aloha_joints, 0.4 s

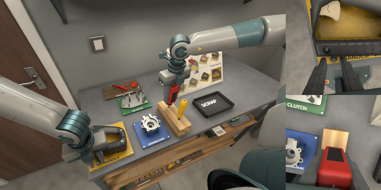R joints 118 60 -124 125 -84 76 -123, 485 -339 136, 0 -1 -100, 5 -100 1, 42. L joints 111 11 -129 135 80 -51 119, 377 54 39, 0 0 -100, -3 -100 0, 30. Torso joints 727. Base. Head -24 44. Camera 131 -36 595, 65 -29 -70, -41 -91 0
[1.931, 0.194, -2.249, 2.357, 1.393, -0.899, 2.076, 0.23, 2.065, 1.052, -2.158, 2.174, -1.464, 1.330, -2.155, 0.33, 0.727, 0.000, 0.000, 0.000, -0.418, 0.769]

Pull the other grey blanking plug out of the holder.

[2.053, 0.133, -2.097, 2.285, 1.679, -0.930, 1.961, 0.23, 2.064, 1.057, -2.157, 2.172, -1.461, 1.324, -2.162, 0.25, 0.726, 0.000, 0.000, 0.000, -0.418, 0.769]
